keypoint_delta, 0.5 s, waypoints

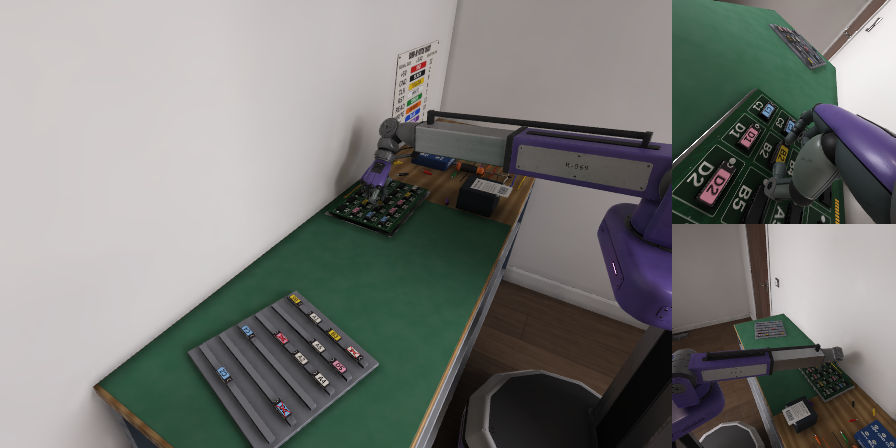R 141 624 1049, 3 100 -3, -52 -2 -85, 11, tips 17 25 105, 17 69 106, 7 33 70, -7 29 63, -18 31 57. Base. Camera 654, 1 55 83, 100 -2 0

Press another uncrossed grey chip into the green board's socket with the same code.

R500511500494500491505501509t500514494i503486493m500500501r499500500l501500501
